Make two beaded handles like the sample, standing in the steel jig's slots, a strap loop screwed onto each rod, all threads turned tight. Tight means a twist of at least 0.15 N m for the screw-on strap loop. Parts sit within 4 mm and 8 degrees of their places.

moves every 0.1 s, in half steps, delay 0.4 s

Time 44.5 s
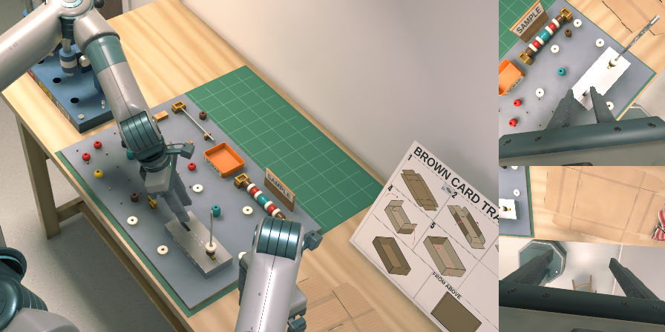C547 R525803433500600500555500416128e500762356 L482849542534594498496500400037e408759609

L468512632502500507500
L471510629
L472510617501500504500
L477510597
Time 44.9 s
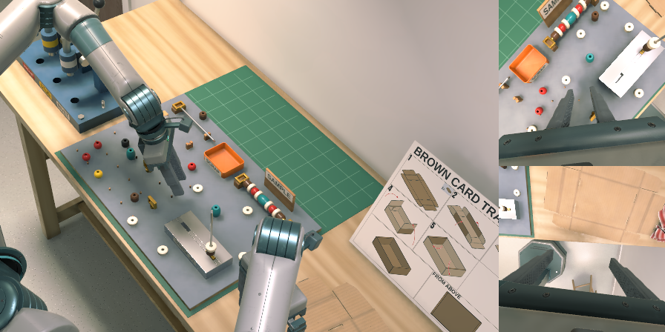C547 R525803433500600500555500416128e500762356 L477851564529596498496499400037e393761618

L483506570
hold
hold
L497498503
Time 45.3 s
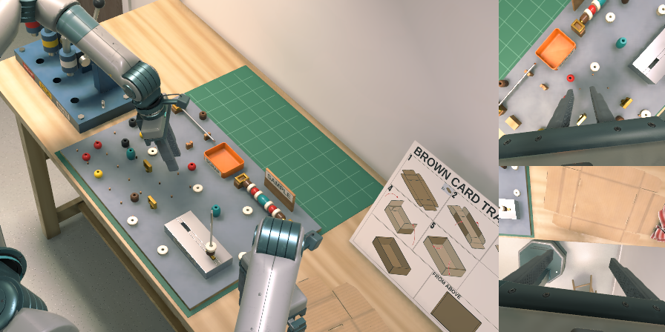C547 R525803433500600500555500416128e500762356 L473853584527596499496500400037e381762623

hold
hold
L499530502e513508497
L500556500e519524497
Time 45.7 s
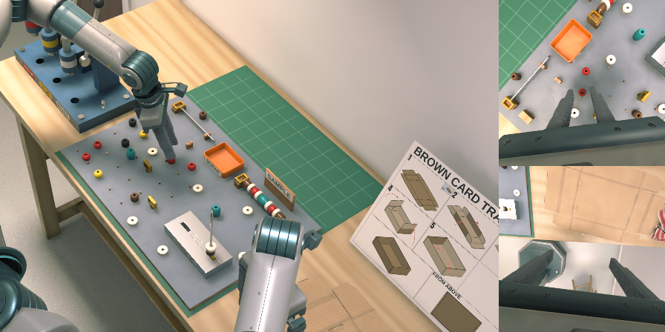C547 R525803433500600500555500416128e500762356 L471854591526596499496500400037e378763624

L500564500499500502500
L500548500
hold
L498508499
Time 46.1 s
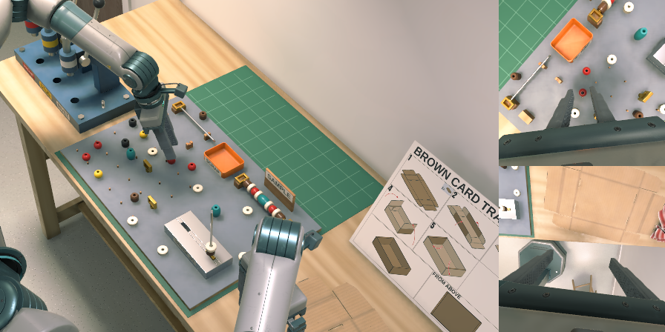C547 R525803433500600500555500416128e500762356 L471859591526597499496500400037e379764624

hold
hold
L498498501501500498463
hold
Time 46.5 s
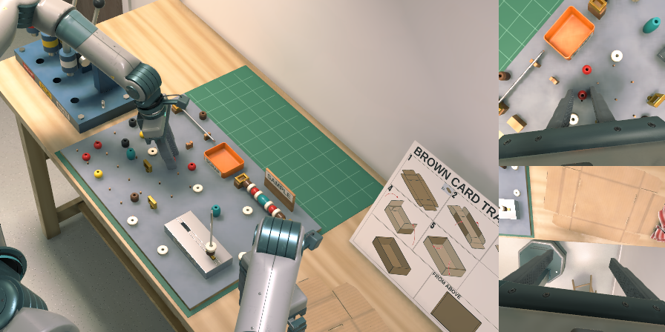C547 R525803433500600500555500416128e500762356 L472863591525597499497500400037e381767623

hold
L496498499500500500500
L497482497
L499454498
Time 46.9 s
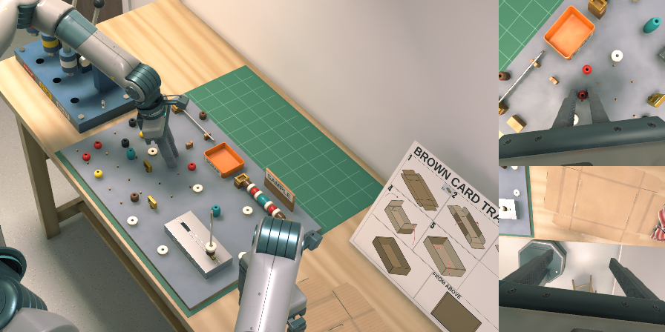C547 R525803433500600500555500416128e500762356 L472863591526597499496500400020e381767623

L504422485
L513400462
L520396435e537442479
L531402411e558436468
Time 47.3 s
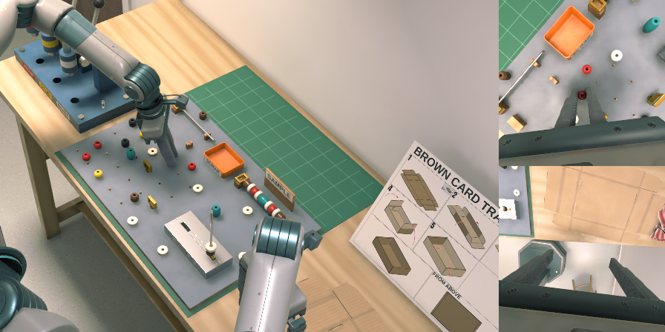C547 R525803433500600500555500416128e500762356 L472860591526597499497500400020e380766623

L535414396
L539422386
L539430380
L540436378
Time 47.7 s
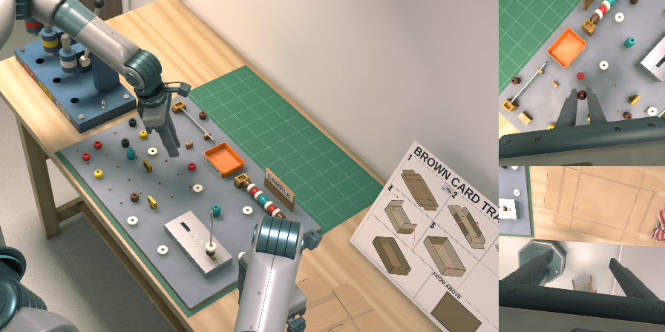C547 R525803433500600500555500416128e500762356 L475845583526597499497500400020e384757621

L540440376e588454437
L540442376e587454431
L542442377e587454424
L540442376e584458421
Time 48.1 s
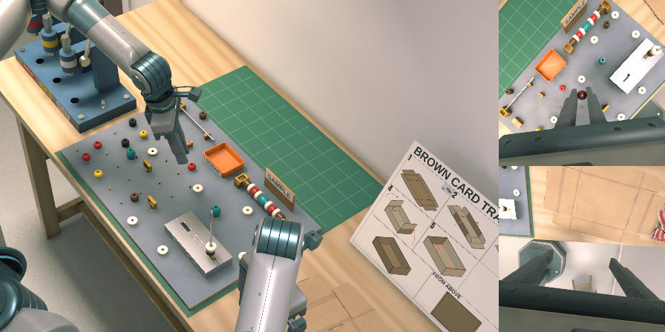C547 R525803433500600500555500416128e500762356 L482833564526597499497500400020e397749613

L542440379e581460416
L540442378e576462413
L539444380
L538450386
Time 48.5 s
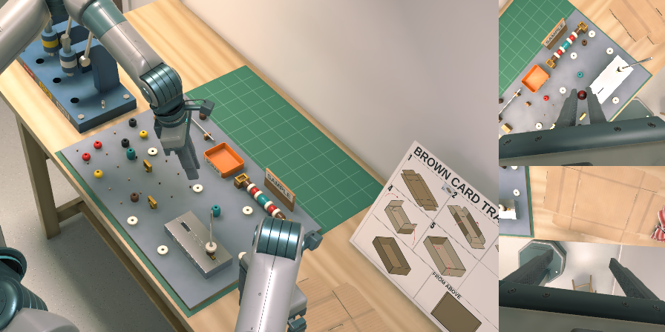C547 R525803433500600500555500416128e500762356 L489824543525597499497500400020e411741602

L531464403
L523488430
L512502458
hold
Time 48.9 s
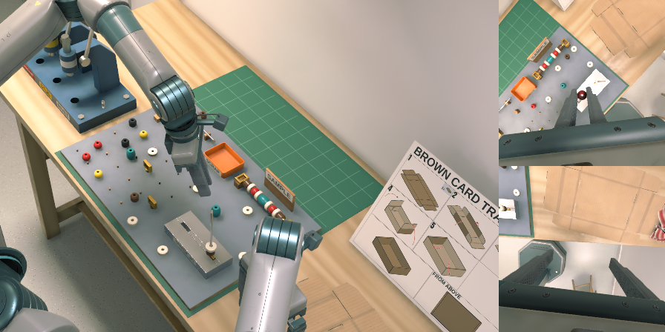C547 R525803433500600500555500416128e501762357 L496815524525597499497500400020e423734587

L500504494
hold
hold
hold
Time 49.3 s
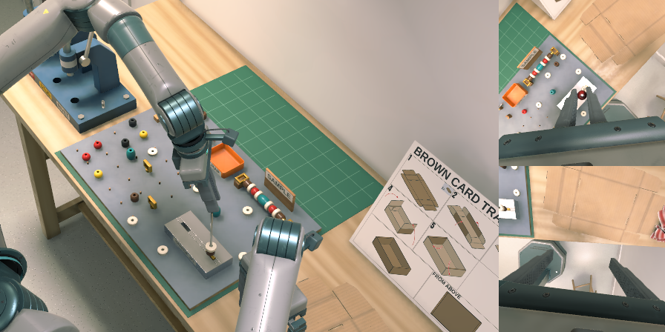C547 R525803433500600500555500416128e501762357 L500814514526597499497500400020e429734580

hold
hold
hold
L495502503
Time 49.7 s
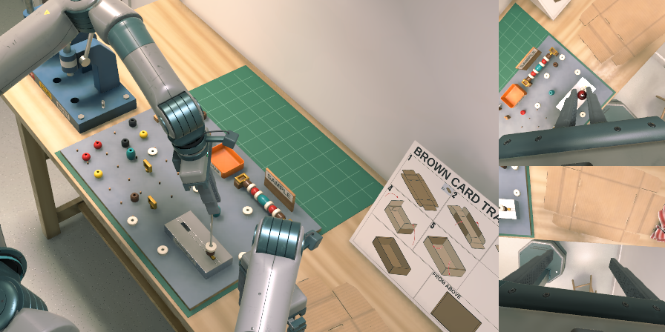C547 R525803433500600500555500416128e501762357 L500814514526597499496500400020e429734580

L495506503
L496510501
L496512501
L496512499
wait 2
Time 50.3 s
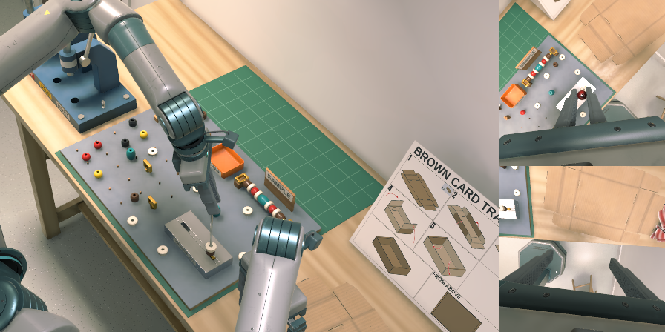C547 R525803433500600500555500416128e501762357 L499815514526597499496500400020e429735580

hold
hold
hold
L498524501
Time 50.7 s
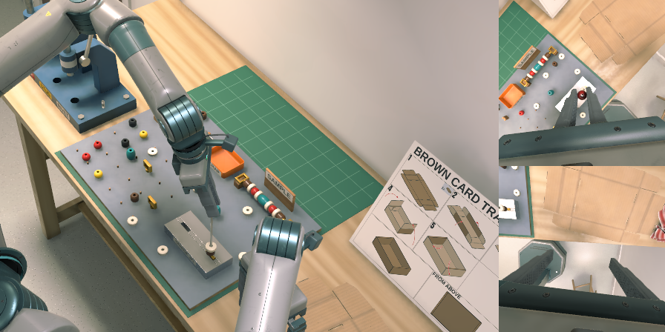C547 R525803433500600500555500416128e501762357 L499817514526597499496500400020e430735580

L498552501
L498584501
L498600501e523552500
L496608499
L496606501
L496590501
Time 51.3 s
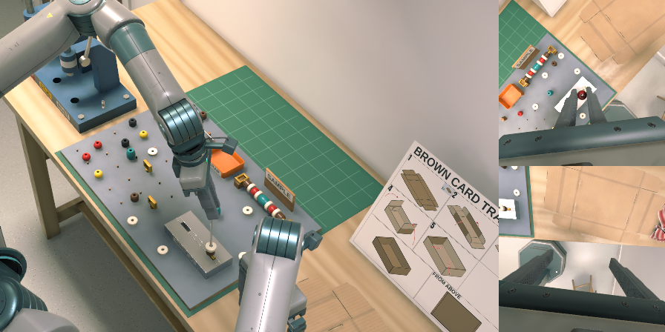C547 R525803433500600500555500416128e501762357 L499822514526597499497500400020e431739581

L496570501
L496544501
hold
L498506499
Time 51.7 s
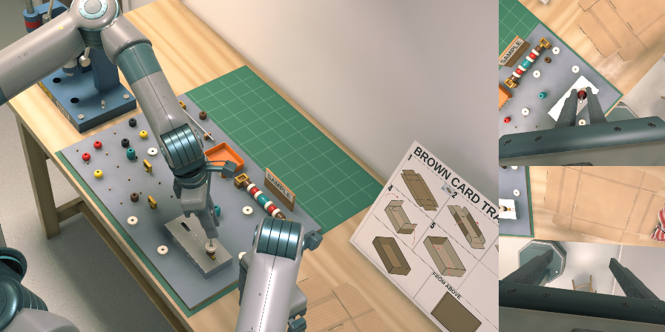C547 R525803433500600500555500416128e501762357 L499841514525597499496500400020e435748580

hold
hold
hold
L498498501500500500514
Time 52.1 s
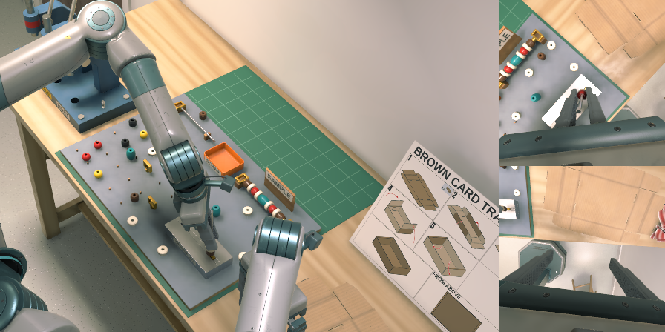C547 R525803433500600500555500416128e501762357 L499847514526597499496500400020e436752580

hold
hold
hold
L481494501
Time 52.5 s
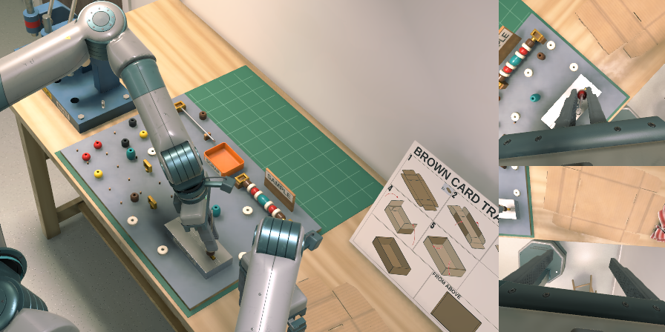C547 R525803433500600500555500416128e501762357 L499847514526597499496500400034e436752580

L454486502500498500500
L426486507500490500503
L407496514500474500500e475474524
L401512522500462500500
L403528527500454500500
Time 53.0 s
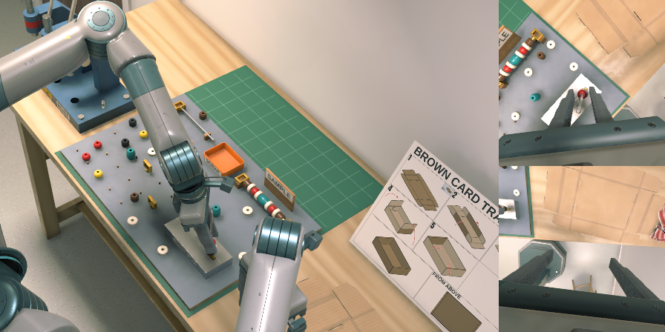C547 R526803433500600500555500416128e501762357 L496846514526597499497500400034e435751581

L410536527500456500500
L420540526500464500500
L439532518500476500503
L464520511
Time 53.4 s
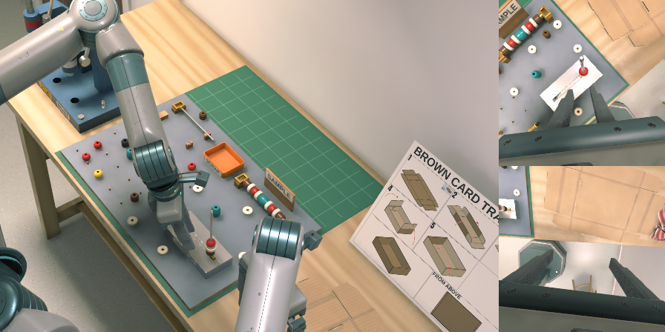C547 R525803433500600500555500416128e501762357 L482848517526597503514500401037e431748585

hold
hold
hold
hold
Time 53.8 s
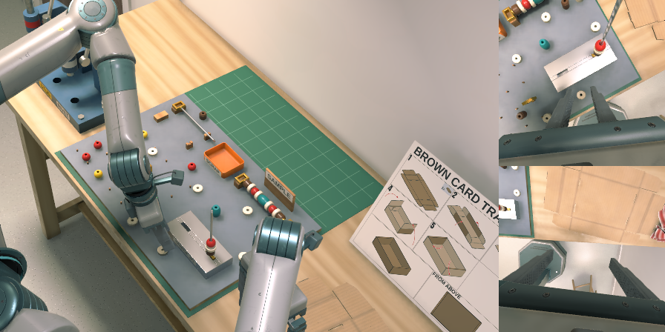C547 R525803433500600500555500416128e501762357 L471854520525596508531499405040e430752588

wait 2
L498528501
L497556503e513542497
L495564503
L498548501500500500500
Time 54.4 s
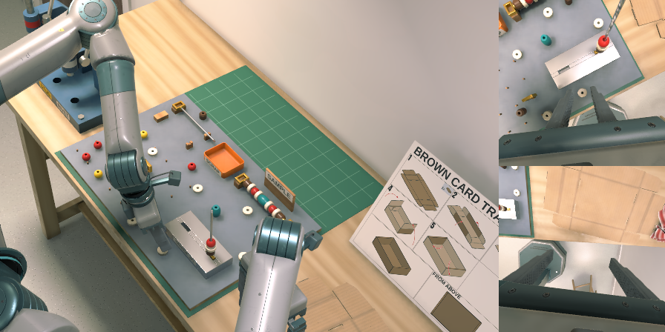C547 R525803433500600500555500416128e501762357 L471854520525597508531500405040e430752588

hold
hold
hold
hold
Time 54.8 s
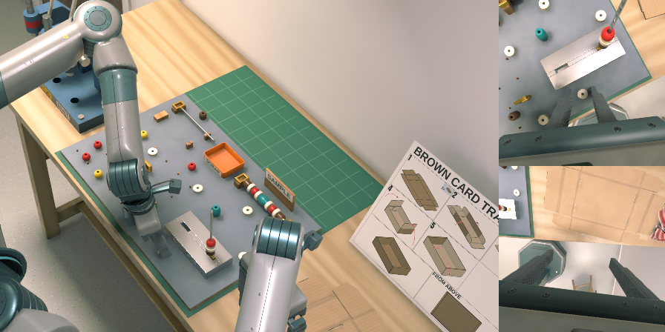C547 R526803433500600500555500416128e501762357 L471863521524597508531500405040e432758588

L498500501500500500460
hold
hold
hold
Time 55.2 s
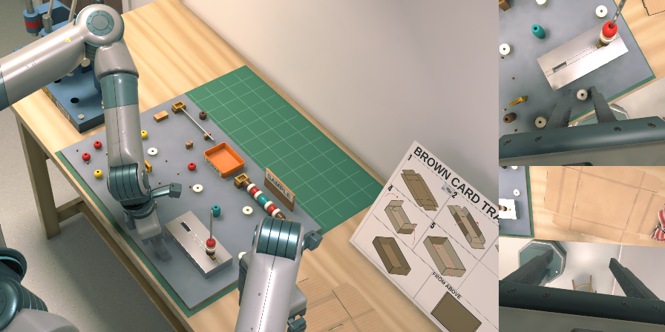C547 R525803433500600500555500416128e501762357 L471864521525597508531500405040e433759587

L498482499
L498454499
L500418500e484436500
L502388501e475414499
L507370498e469402498
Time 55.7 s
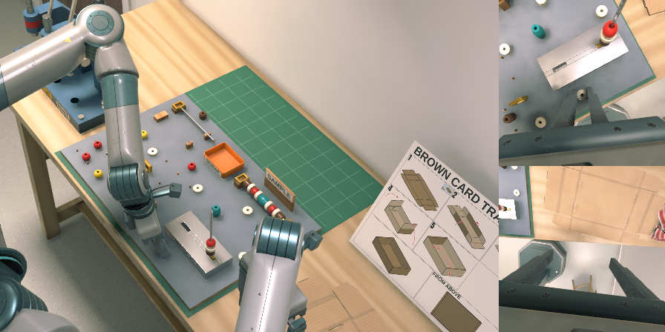C547 R525803433500600500555500416128e501762357 L471864521524597508531500405023e432759588

L516362496e466404495
L529364493
L542368489
L560380485
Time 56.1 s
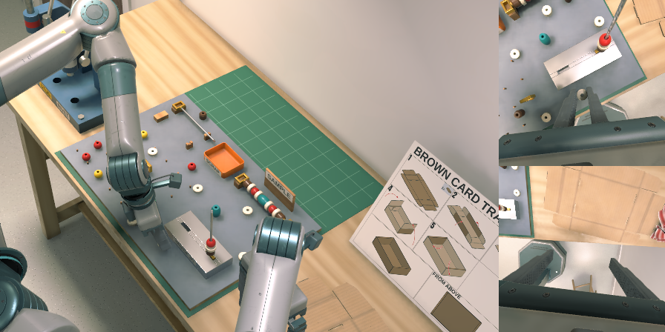C547 R525803433500600500555500416128e501762357 L472848521525597508531500405023e429747588

L580394480
L593414478
L599432478
L586456480
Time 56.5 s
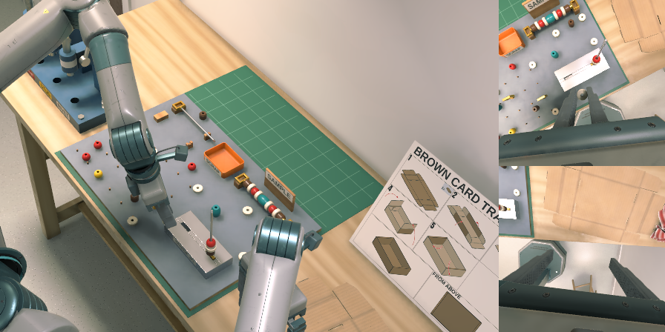C547 R525803433500600500555500416128e501762357 L477829519524597508531500405023e425734585

L564482486
L538500492
hold
hold
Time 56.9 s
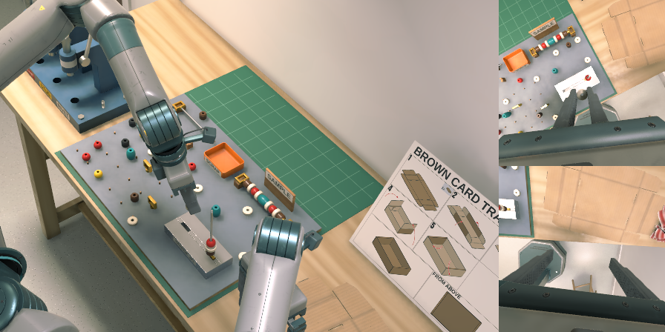C547 R525803433500600500555500416128e501762357 L492815516524597508531500405023e429731578

hold
hold
hold
hold
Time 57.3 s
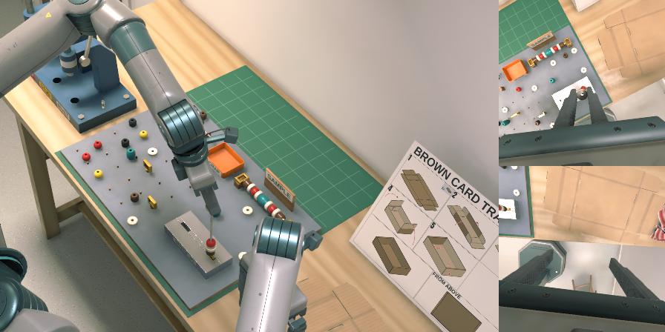C547 R525803433500600500555500416128e501762357 L499815515524597508531500405023e431732575

L498500501
L498504501
L498508499
L498512499
L498512499
L498512501
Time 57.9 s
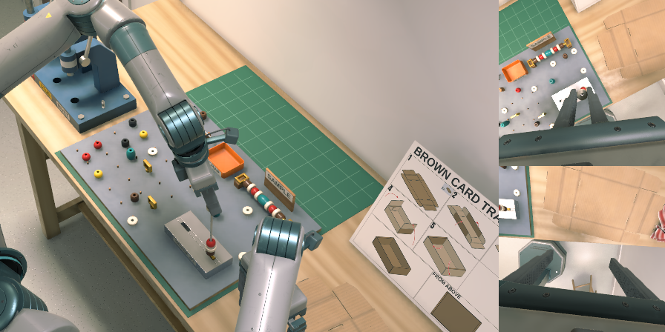C547 R525803433500600500555500416128e501762357 L499815515524597508531500405023e431732575

hold
hold
hold
hold
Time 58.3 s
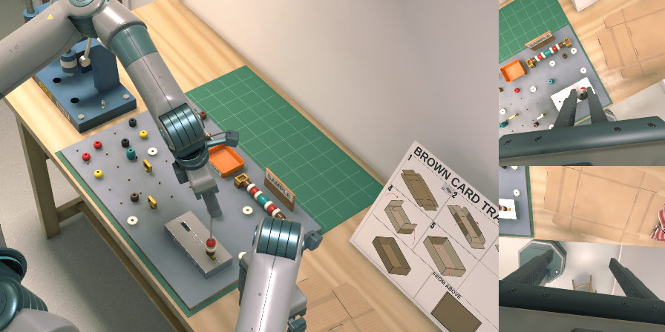C547 R525803433500600500555500416128e501762357 L500817514524597508531500405023e432734575

L496530499e509514496
L496564499e518532497
L496600501e526552497
L496614501
L496606501
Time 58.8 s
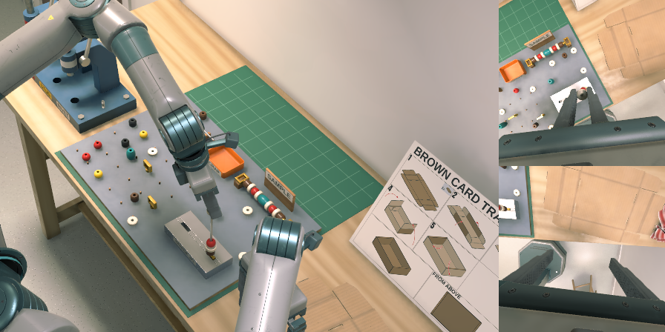C547 R525803433500600500555500416128e501762357 L499820514524597508531500405023e432734575

L494588498
L496554499
L496526499
hold
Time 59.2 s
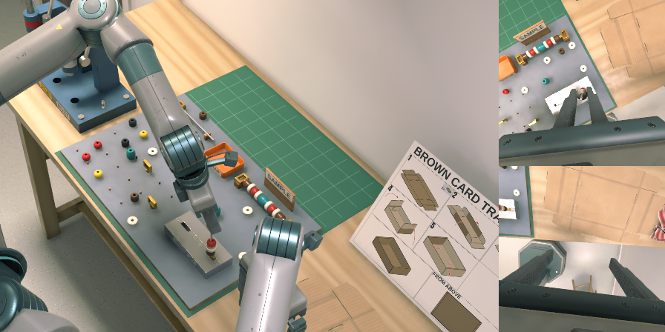C547 R526803433500600500555500416128e501762357 L499838514524597508531500405023e436743575

hold
hold
L498498501500500500514
hold
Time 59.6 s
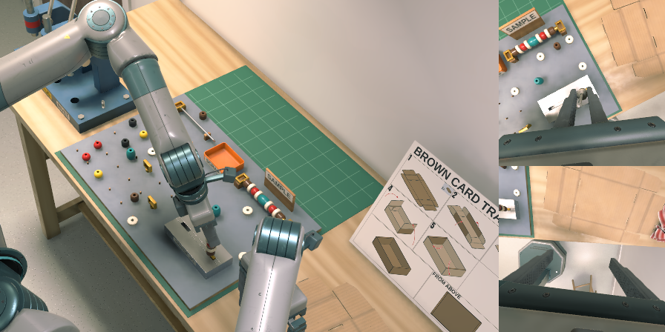C547 R525803433500600500555500416128e501762357 L499843514525597508531500405023e438747575

hold
hold
L501496502
L522490510
L545480518
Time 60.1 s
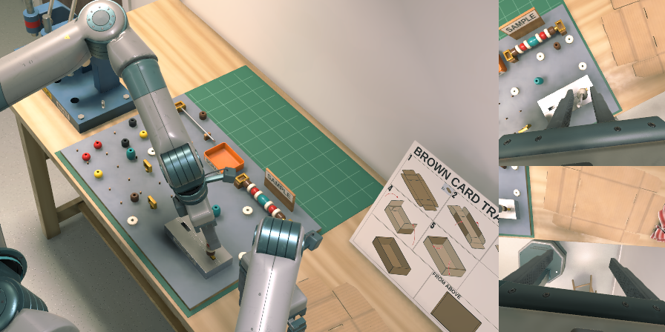C547 R525803433500600500555500416128e501762357 L499843514524597508531500405037e438747575

L563476536500504500500
L566476553500506500500
L545486577500510500500
L518498594501512498500e469512554
L485514608501516498500e453514574
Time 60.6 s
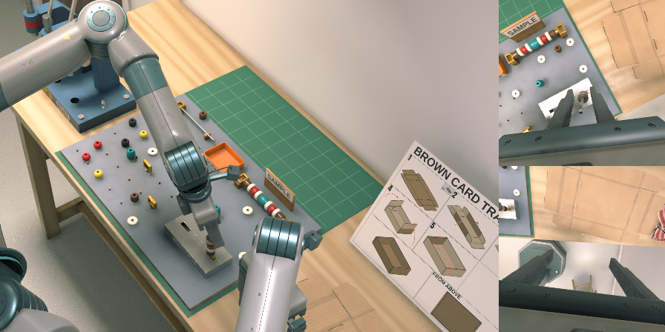C547 R525803433500600500555500416128e501762357 L504841516524597508531500405037e438748575

R496496501 L462526610501516498500e442516584
L449540604500516500500
L449550594500516500500
L460556570500512500500
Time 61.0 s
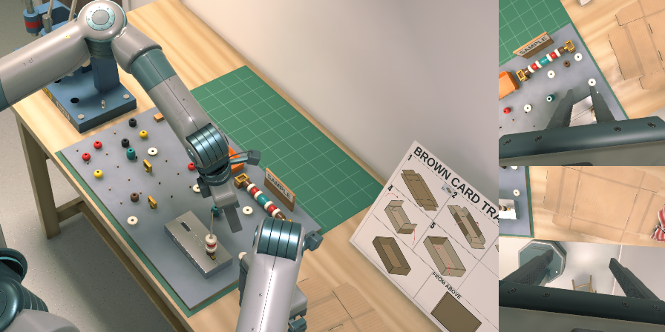C547 R526803433500600500555500416128e501762357 L511840528524597507525500403037e434750583

L473556546
L483538522
hold
hold
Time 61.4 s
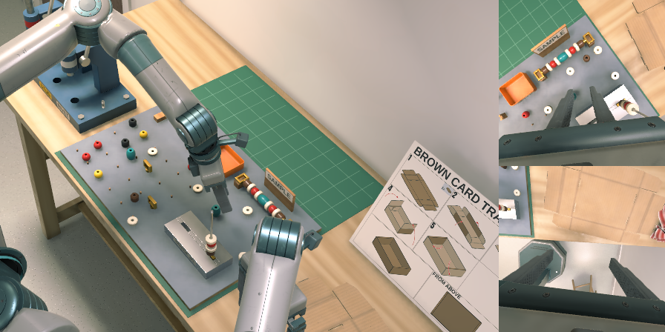C547 R525803433500600500555500416128e500762356 L504846545525597504516500401037e424754596

hold
hold
L497530503
L497558503
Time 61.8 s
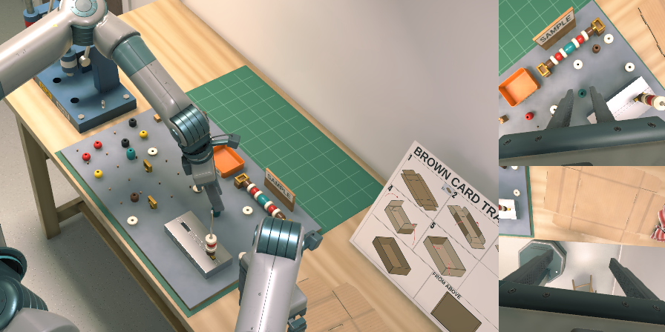C547 R526803433500600500555500416128e500762356 L501853549525597504514500401037e423757598

L495566503
L498548501e509528496
L498524499499502498500
hold
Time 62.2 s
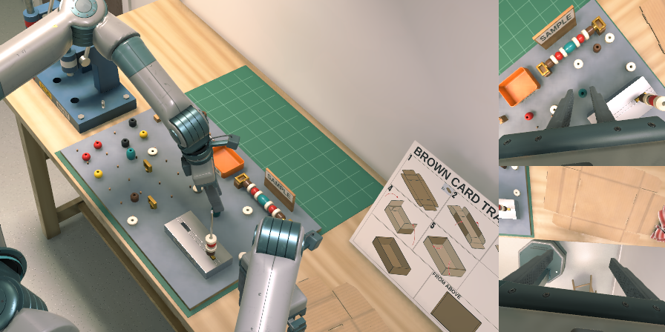C547 R525803433500600500555500416128e500762356 L501856550525597504514500401037e423760598

L496502499
L498498501500500500500
L498498501
L498498501500500500463
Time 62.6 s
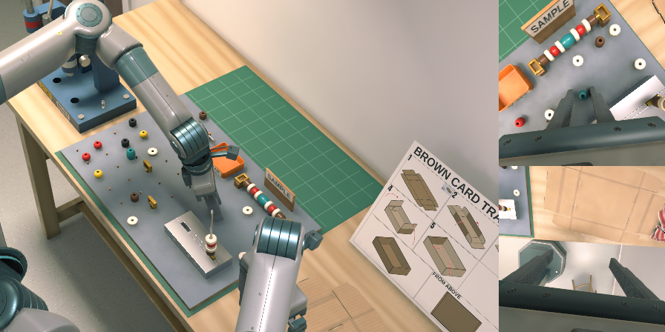C547 R525803433500600500555500416128e500762356 L501863550526597503514500401037e424764598

hold
hold
hold
L498480499
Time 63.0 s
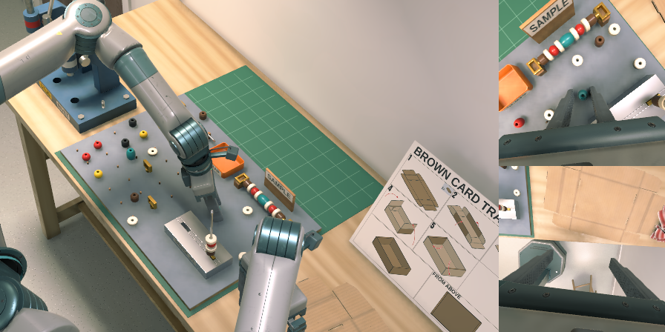C547 R525803433500600500555500416128e500762356 L501863550526597503514500401022e424764598

L498450499
L497410497
L496380493
L496362484e486418490
L495358474
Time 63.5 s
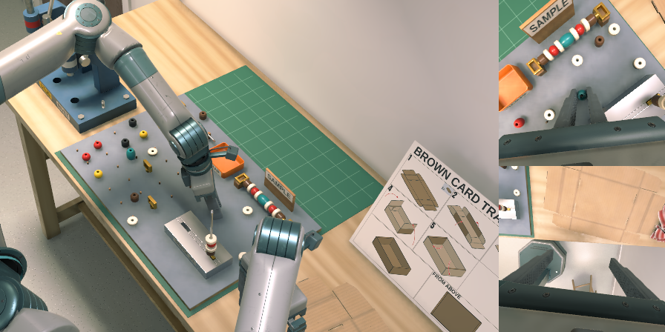C547 R526803433500600500555500416128e500762356 L501860550526597503513500401022e423762598

L496360455
L493368436
L492384415
L491402396
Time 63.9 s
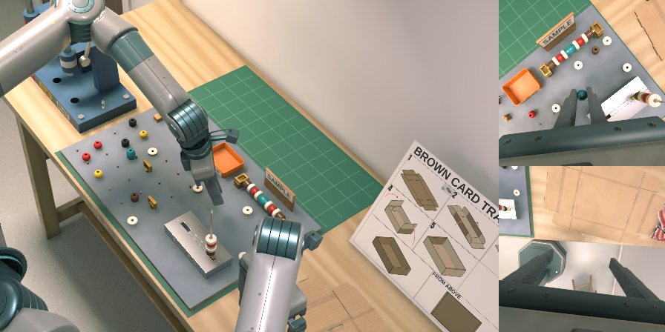C547 R525803433500600500555500416128e500762356 L501840548526596503514500401022e420750598

L491422383
L490438379e541450420
L490460394
L493484421
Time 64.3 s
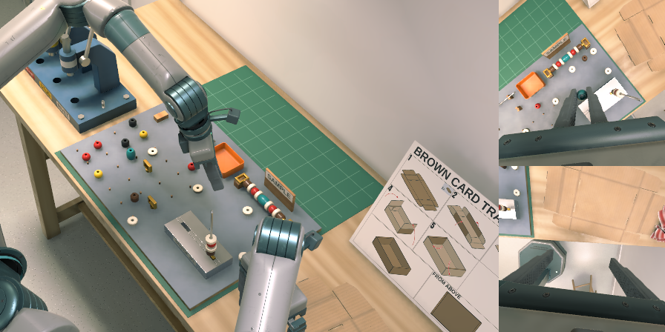C547 R525803433500600500555500416128e500762356 L500820535526597503514500401022e422738590

L492502452
hold
hold
hold
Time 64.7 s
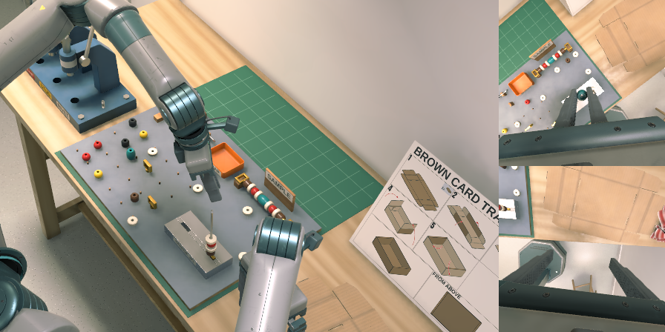C547 R525803433500600500555500416128e501762357 L500813519526597504514500401022e428730579

hold
hold
hold
L498500499
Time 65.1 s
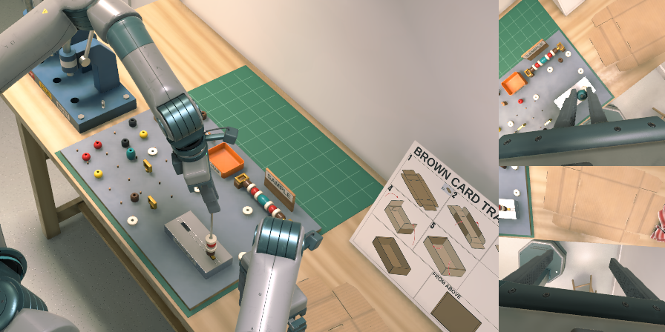C547 R525803433500600500555500416128e501762357 L499814515526597503514500401022e429731577

L498502499
L499506498
L499508498
L498512499
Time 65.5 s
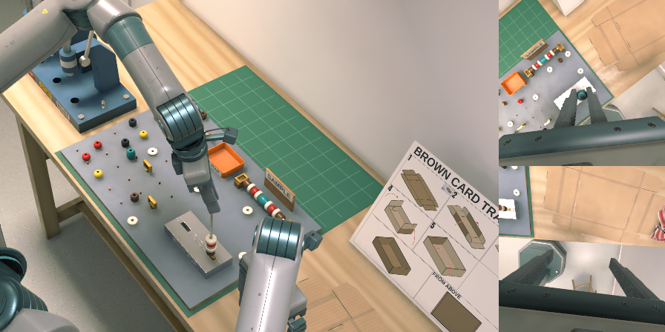C547 R525803433500600500555500416128e501762356 L499814514526597503513500401022e429731577

L498512499
L498510501
hold
hold
